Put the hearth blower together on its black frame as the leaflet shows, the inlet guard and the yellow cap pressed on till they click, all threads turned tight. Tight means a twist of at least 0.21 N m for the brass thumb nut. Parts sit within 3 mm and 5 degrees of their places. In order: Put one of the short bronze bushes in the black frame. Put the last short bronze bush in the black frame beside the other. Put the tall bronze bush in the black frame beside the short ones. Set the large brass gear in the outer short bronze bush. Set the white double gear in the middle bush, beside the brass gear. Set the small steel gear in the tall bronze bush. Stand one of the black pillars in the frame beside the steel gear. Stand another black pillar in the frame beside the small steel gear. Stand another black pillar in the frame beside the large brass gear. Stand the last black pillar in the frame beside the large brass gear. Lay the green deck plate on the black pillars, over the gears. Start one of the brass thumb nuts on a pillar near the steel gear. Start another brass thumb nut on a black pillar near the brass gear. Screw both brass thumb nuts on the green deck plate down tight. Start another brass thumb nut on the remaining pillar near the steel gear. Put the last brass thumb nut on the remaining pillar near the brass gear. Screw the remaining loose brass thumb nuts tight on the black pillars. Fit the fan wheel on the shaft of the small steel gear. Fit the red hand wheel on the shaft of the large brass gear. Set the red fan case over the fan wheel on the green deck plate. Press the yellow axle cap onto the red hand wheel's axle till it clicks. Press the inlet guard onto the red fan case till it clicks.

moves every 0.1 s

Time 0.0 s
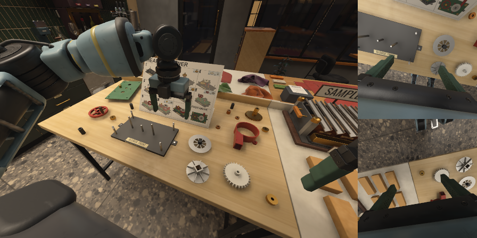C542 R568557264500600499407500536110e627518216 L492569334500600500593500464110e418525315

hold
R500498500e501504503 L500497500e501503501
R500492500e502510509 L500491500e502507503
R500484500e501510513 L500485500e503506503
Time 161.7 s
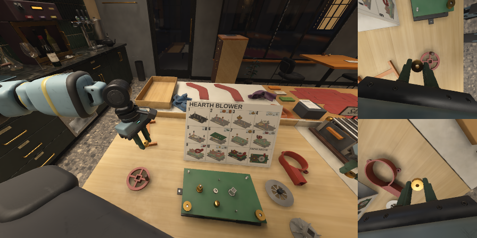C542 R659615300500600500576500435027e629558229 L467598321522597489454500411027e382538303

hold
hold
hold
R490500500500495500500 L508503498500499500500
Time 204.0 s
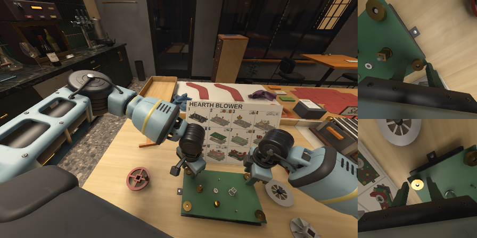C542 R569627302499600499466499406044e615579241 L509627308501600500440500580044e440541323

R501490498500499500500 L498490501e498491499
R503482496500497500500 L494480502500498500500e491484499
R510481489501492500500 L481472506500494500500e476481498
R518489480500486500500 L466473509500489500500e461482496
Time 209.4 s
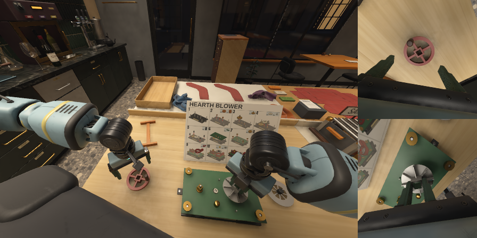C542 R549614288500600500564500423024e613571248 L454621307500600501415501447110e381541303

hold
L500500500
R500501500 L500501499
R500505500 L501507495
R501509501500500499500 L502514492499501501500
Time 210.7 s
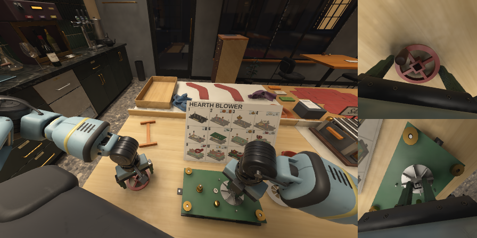C542 R549624289500600500564500423024e613576246 L455639305499600500414499448110e386550307

hold
L500500500500500500460
L500500500500500500460
L500500500500500500460
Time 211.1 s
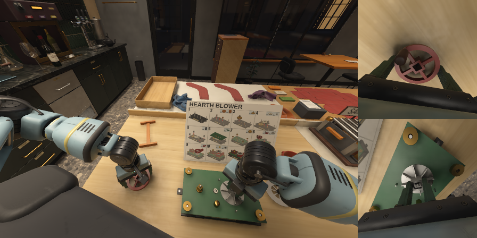C542 R549624289500600500564500423024e613576246 L455640305499600500414499448099e386550307

L500500500500500500490
L500500500500500500490
L500500500500500500490
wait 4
R500500500500500500520
hold
hold
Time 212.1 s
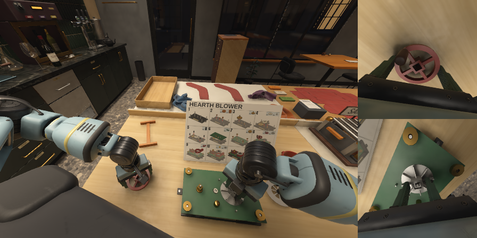C542 R549624289500600500564500423038e613576246 L455640305499600500414499448099e386550307

hold
hold
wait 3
R500489500 L504491499500504500500
R502478500500499500500 L508484498500508500500
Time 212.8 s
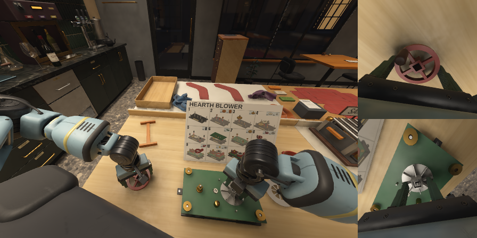C542 R549621289500600500564500423044e613575246 L456637305500600500413500452099e386549307

R515471503501496500500 L514483497500513500500
R530473506500493500500 L519487496500517500500e517491512
R544486509500490500500 L522489496500519500500e521491514
R552501511500488500500 L521490495500519500500e522491513
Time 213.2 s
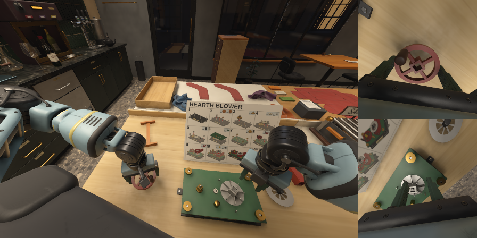C542 R563613291500600501573500431044e619568242 L463632303499600500403499475099e393546311

R555508511499487500500 L521490495500519500500
R554508511500487500500 L521490495500519500500
R555510511500487500500 L521490496500520500500
R555510511500487499500 L520490496499520500500
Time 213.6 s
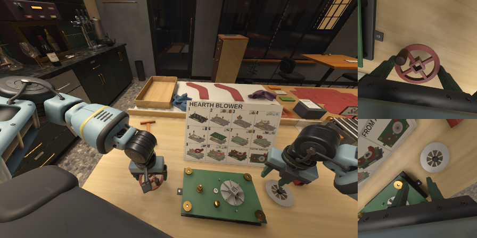C542 R587616296500600500584500446044e626566231 L472627301499600500400499504099e402542316

R555509511500487499500 L520490496499519500500
R555509511500487500500e507492488 L520490495500519500500
R555509511500487500500e505493492 L521490495500519500500
R554509511501487499500 L521490496500519500500
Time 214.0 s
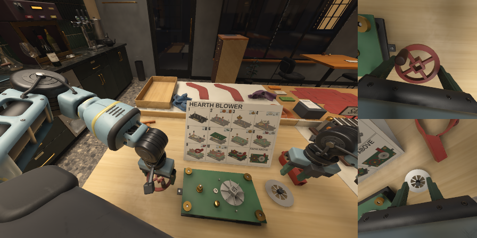C542 R610620301499600500593500463044e629564227 L481623299499600500405499532099e412539319

R555509511500487499500 L521491496500519500500
R555508511500487499500 L521490495500519499500
R554509511500487499500 L521490495499520500500e524490503
R551510510500487499500 L521490496500520500500
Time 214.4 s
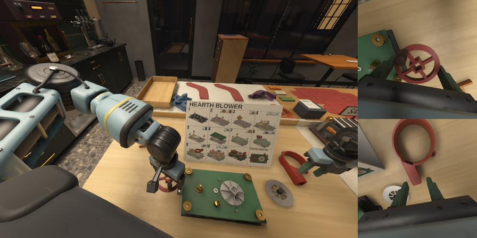C542 R631624305500600499598500479044e628563229 L489620297499600500417500556099e422536321

R536511508501490500500 L521490496500519500500
R521513505501494500500 L520491495500519500500
R509508503 L520490495500519500500
R502503501 L520489495500519500500
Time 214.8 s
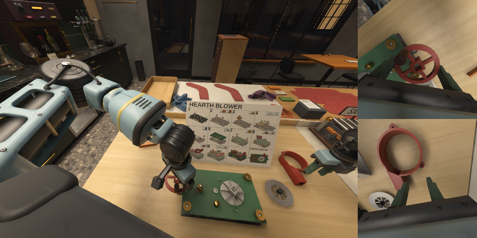C542 R642629308500600500599500489044e626565233 L499616296500600501439499579099e431534322

R499500500500500499500 L520490495500519500500
L520490495500519500500
R500500500 L520490496500519500500e521493498
L521490495499520500500
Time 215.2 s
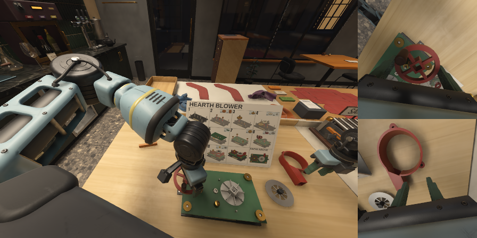C542 R642628307500600500599500489044e626564232 L507611293500600501464499593099e440531322

L521491495499520500500
L521492496500519500500
L520499495500518500500
L518506496500517500500
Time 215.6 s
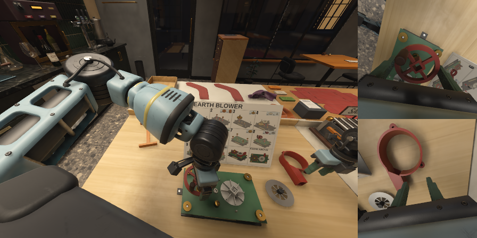C542 R642628307500600500599500489044e626564232 L516609291500600500492500600099e448531321

L513514497500512500500
L506518499500506499500e510508499
L502513500500502499500e503504500
L500504500
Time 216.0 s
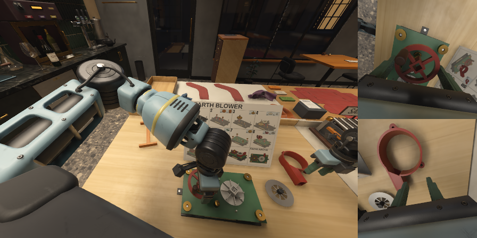C542 R642628308500600500599500489044e626565232 L519615291500600500501500600099e453535321

hold
hold
L500503501500502500500
L500508501501504500500
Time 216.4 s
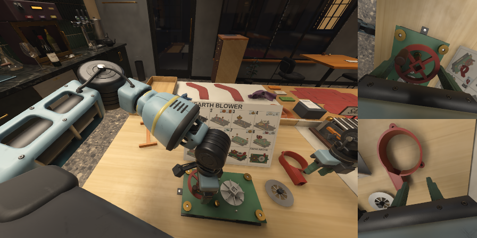C542 R642628308500600500599500489044e626565233 L519616291500600501503499600099e452535321

L499511501
L499512500500501499500
L500511501
L500509500
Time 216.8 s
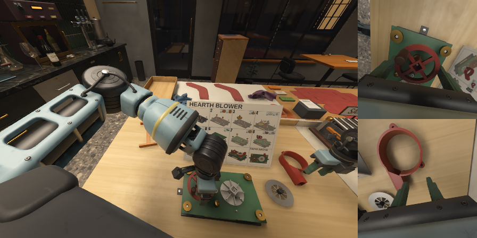C542 R642628308500600500599500489044e626565233 L518621291501600501504499600099e453538321

L500510500
L500512500
L500511500
L500507500
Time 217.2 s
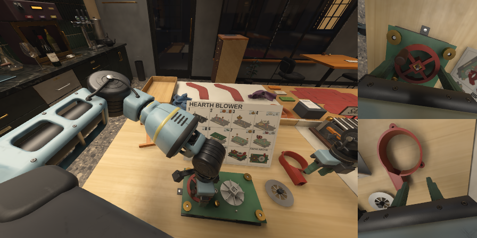C542 R642628308500600500599500489044e626565232 L518626291501600501504499600099e453541321

L500503500
hold
L500500500
hold
L500500500500501501511
hold
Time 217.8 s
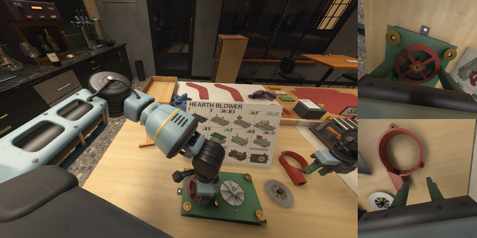C542 R642628308500600500599500489044e626564233 L518627291501600501505499600099e454542321

L500500500500500500500
hold
hold
hold
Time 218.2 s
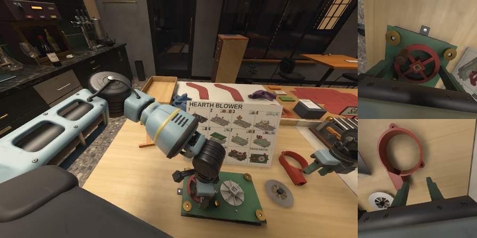C542 R642628308500600500599500489044e626565233 L518627291501600501505499600110e454542321

R494499501 L500489500
R486497502500498500500 L499476500500499500500
R476496503500497500500 L493463504500495500500e486474500
R471498504500497500500 L485458508500491500500
